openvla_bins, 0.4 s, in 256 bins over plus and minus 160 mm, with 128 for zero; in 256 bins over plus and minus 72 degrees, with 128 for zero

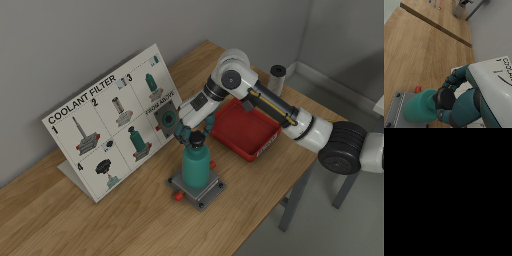R 11 26 1084, -1 63 78, -88 37 -31, 37, tips 15 20 124, 24 72 126, 6 73 126, -10 43 56, -22 42 51. Base. Camera 1945, 0 -63 -78

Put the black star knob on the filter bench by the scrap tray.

130 118 121 128 130 129 59 128 128 128 128 128 128 128 128 128 128 128 128 128 128 128 128 128 128
